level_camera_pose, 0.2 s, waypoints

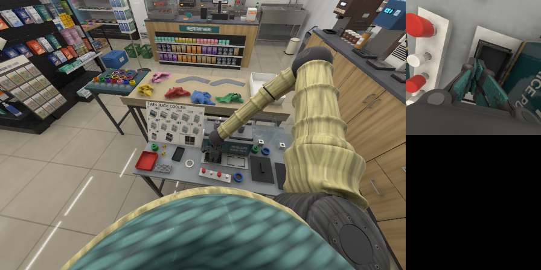R 69 809 452, -3 100 -3, 16 4 99, 2. Base. Head -21 50. Camera 850, 0 77 64, 100 0 0
R517702363497600497516504599002 B500500500 E500500

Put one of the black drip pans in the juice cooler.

R517703363500600500516500599000 E501500
